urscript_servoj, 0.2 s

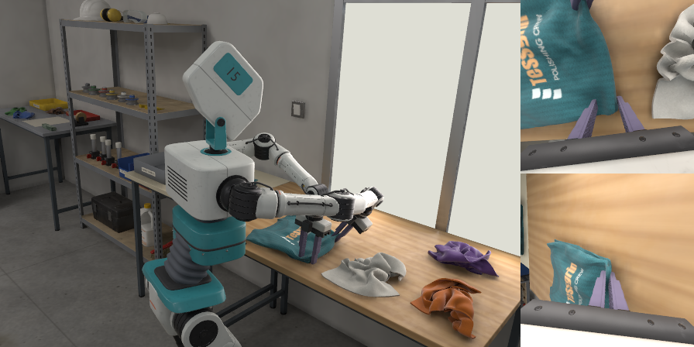R joints 82 16 -97 45 -55 73 5, 579 -42 26, -15 54 -83, 22 -80 -56, 8. L joints 99 -15 -114 73 -72 73 98, 390 -110 18, -2 9 -100, 26 -96 -9, 47. Torso joints 322. Base. Camera -568 -1331 852, 49 81 -32, 86 -51 3
servoj([1.4288, 0.2754, -1.6846, 0.7770, -0.9561, 1.2672, 0.0882]) # right
rq_move(239) # right
servoj([1.7263, -0.2684, -1.9933, 1.2672, -1.2572, 1.2776, 1.7061]) # left
rq_move(162) # left
set_torso([0.322])
set_base([0.000, 0.000, 0.0000])

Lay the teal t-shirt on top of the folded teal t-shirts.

servoj([1.4274, 0.2747, -1.6830, 0.7735, -0.9542, 1.2685, 0.0847]) # right
rq_move(244) # right
servoj([1.7264, -0.2626, -1.9963, 1.2799, -1.2644, 1.2640, 1.7138]) # left
rq_move(182) # left
set_base([0.000, 0.000, 0.0002])
